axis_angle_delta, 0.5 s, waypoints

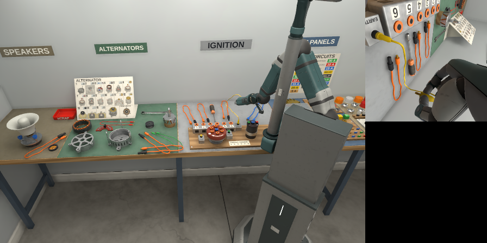R 243 524 1029, 73 43 -52, -57 81 -14, 0, tips 19 36 106, 19 55 108, 7 45 63. Base. Camera -1050 -174 1895, 58 57 -58, 68 -73 -2

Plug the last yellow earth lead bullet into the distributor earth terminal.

position: -18.5 7.2 -0.3; rotation: 0.47 0.14 0.87 19.6; gripper: 0.0; thumb: 0.2 1.7 -1.0; index: 0.4 -1.7 -1.2; middle: 0.0 0.0 0.0
base: 0.0 0.0 0.0
